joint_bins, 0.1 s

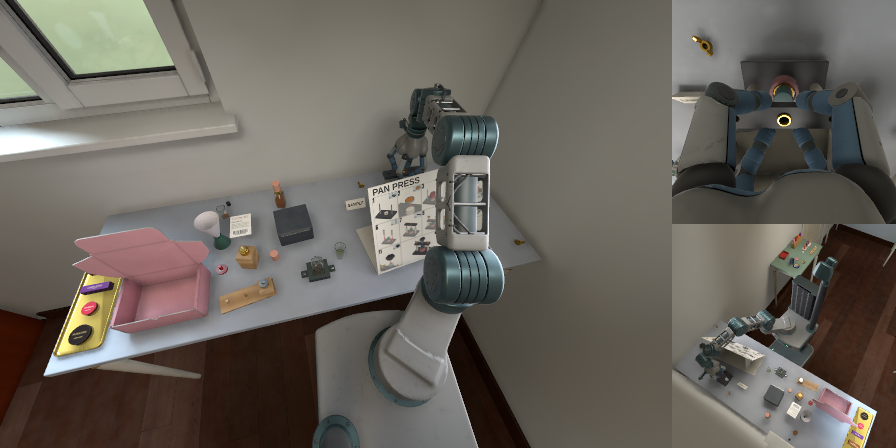R joints 41 -34 47 64 -1 69 121, 679 -167 927, 0 0 -100, -61 -79 0, 44, tips 0 -33 156, 33 0 156, 0 30 156, -30 0 157. Torso joints 593. Base. Head -6 54. Camera 13 155 1555, 58 -6 -81, -10 -100 0

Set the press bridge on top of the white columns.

128 128 130 129 128 125 128 46 128 128 128 128 128 128 128 128 128 128 128 128 128 128 128 128 128 128
